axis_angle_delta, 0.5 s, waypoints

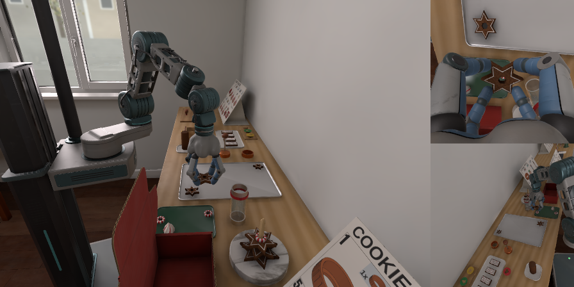R 389 -280 125, 0 0 -100, 55 -83 0, 54, tips 0 -37 157, 37 0 157, 0 37 157, -37 0 157. Base. Camera 190 -887 540, 33 85 -42, 94 -35 2

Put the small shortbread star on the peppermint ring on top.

position: 3.1 -11.1 4.9; rotation: 0.00 0.05 -1.00 1.8; gripper: 4.0; thumb: 0.0 0.2 0.0; index: -0.4 0.0 -0.1; middle: 0.0 -0.4 -0.1; ring: 0.4 0.0 -0.1
base: 0.0 0.0 0.0
